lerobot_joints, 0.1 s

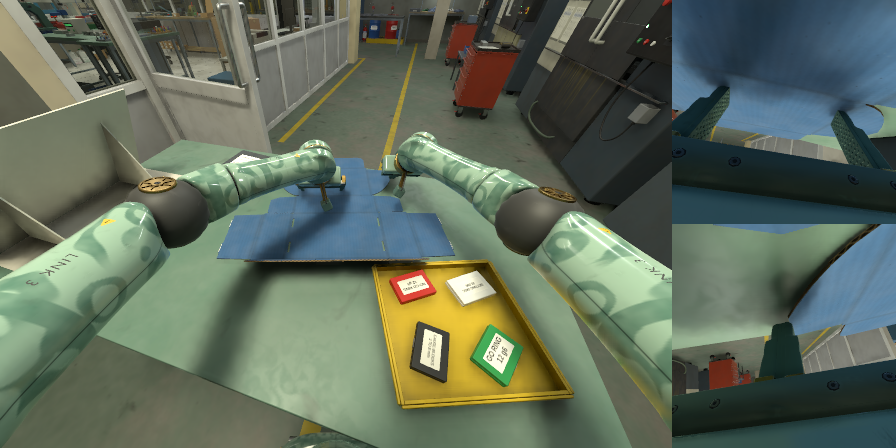R joints 89 11 -84 33 75 -51 46, 808 -187 23, 67 3 -75, 0 100 5, 0. L joints 93 2 -97 46 74 -64 76, 749 43 18, 62 1 -78, -1 100 0, 110. Torso joints 254. Base. Head 0 46. Camera 180 -1 440, 70 0 -72, 0 -100 0
{"right_j1.pos": 89.3, "right_j2.pos": 11.1, "right_j3.pos": -83.8, "right_j4.pos": 33.2, "right_j5.pos": 75.2, "right_j6.pos": -50.9, "right_j7.pos": 45.5, "right_grip.pos": 0, "left_j1.pos": 93.1, "left_j2.pos": 1.6, "left_j3.pos": -96.8, "left_j4.pos": 46.0, "left_j5.pos": 73.6, "left_j6.pos": -64.3, "left_j7.pos": 76.3, "left_grip.pos": 100, "t1.pos": 254.4, "forward.pos": 0.0, "left.pos": 0.0, "turn_left.pos": 0.0, "pan.pos": 0.0, "tilt.pos": 46.0}

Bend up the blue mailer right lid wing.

{"right_j1.pos": 89.5, "right_j2.pos": 11.9, "right_j3.pos": -81.1, "right_j4.pos": 33.7, "right_j5.pos": 78.5, "right_j6.pos": -50.3, "right_j7.pos": 43.2, "right_grip.pos": 4, "left_j1.pos": 92.3, "left_j2.pos": 0.9, "left_j3.pos": -96.5, "left_j4.pos": 44.1, "left_j5.pos": 74.4, "left_j6.pos": -63.3, "left_j7.pos": 74.7, "left_grip.pos": 100, "t1.pos": 253.8, "forward.pos": 0.0, "left.pos": 0.0, "turn_left.pos": 0.0, "pan.pos": 0.1, "tilt.pos": 46.0}
